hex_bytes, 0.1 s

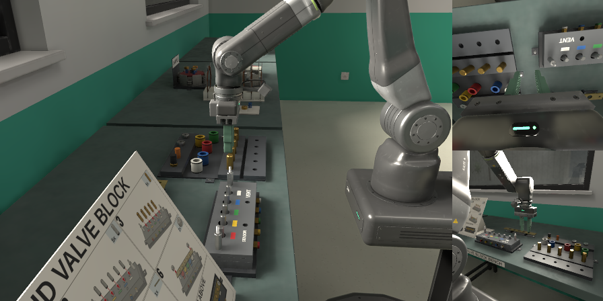R 4 374 905, 0 100 0, -10 0 -99, 31. Base. Camera 1316, 0 40 92, 100 1 0

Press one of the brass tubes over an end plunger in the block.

7F270A869800800800B8B800800800
